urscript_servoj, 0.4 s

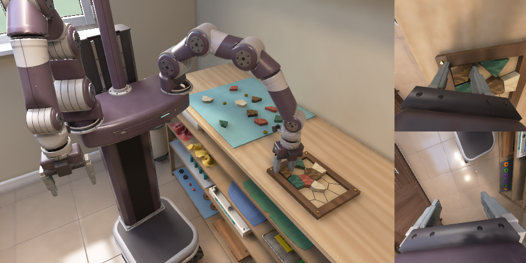R joints 31 -6 30 133 1 23 -17, 248 -301 1067, 0 0 -100, 26 96 0, 94. L joints 23 51 35 60 0 35 -52, 491 374 892, 0 1 -100, 48 87 0, 50. Torso joints 815. Base. Camera 886 -336 1645, -64 48 -60, 62 79 -2
servoj([0.5491, -0.1031, 0.5316, 2.3133, 0.0116, 0.4014, -0.2930]) # right
rq_move(0) # right
servoj([0.4041, 0.8818, 0.6029, 1.0475, -0.0081, 0.6059, -0.9034]) # left
rq_move(119) # left
set_torso([0.815])
set_base([0.000, 0.000, 0.0000])

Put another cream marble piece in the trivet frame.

servoj([0.4042, 0.8605, 0.6015, 1.0596, -0.0077, 0.6174, -0.9033]) # left
rq_move(118) # left
set_base([0.000, 0.000, -0.0002])
